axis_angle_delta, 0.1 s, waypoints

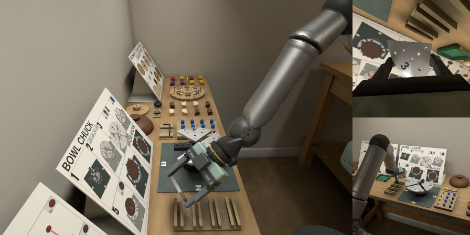R 715 124 103, 75 21 -63, -49 82 -30, 86. Base. Camera 715 541 556, 1 -87 -50, -100 0 -2

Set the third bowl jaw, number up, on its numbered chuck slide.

position: 0.1 -3.2 1.5; rotation: -0.67 0.64 0.38 22.4; gripper: 7.2
base: 0.0 0.0 0.0
